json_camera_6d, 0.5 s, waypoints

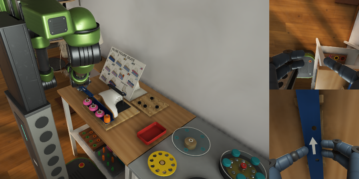R -404 -3 1654, -3 83 56, -75 35 -56, 25, tips 0 -21 129, 12 22 131, -12 22 131. L -714 -101 1678, -3 83 56, 75 -35 56, 38, tips 0 28 129, 12 -27 131, -12 -27 130. Base. Camera 960, 3 -83 -56
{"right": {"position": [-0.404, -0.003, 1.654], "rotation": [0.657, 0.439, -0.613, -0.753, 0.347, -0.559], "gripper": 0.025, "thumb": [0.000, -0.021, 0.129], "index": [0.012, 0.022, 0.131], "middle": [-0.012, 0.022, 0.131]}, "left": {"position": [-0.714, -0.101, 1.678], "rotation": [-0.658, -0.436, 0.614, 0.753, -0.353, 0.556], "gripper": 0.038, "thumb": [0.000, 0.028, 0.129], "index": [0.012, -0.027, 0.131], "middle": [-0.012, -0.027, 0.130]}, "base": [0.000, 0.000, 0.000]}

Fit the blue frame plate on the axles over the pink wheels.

{"right": {"position": [-0.401, -0.037, 1.629], "rotation": [0.657, 0.438, -0.613, -0.753, 0.346, -0.560], "gripper": 0.010, "thumb": [0.000, -0.010, 0.123], "index": [0.012, 0.013, 0.127], "middle": [-0.012, 0.013, 0.127]}, "left": {"position": [-0.714, -0.100, 1.678], "rotation": [-0.658, -0.437, 0.614, 0.753, -0.353, 0.556], "gripper": 0.039, "thumb": [0.000, 0.028, 0.129], "index": [0.012, -0.027, 0.131], "middle": [-0.012, -0.027, 0.130]}, "base": [0.000, 0.000, 0.000]}
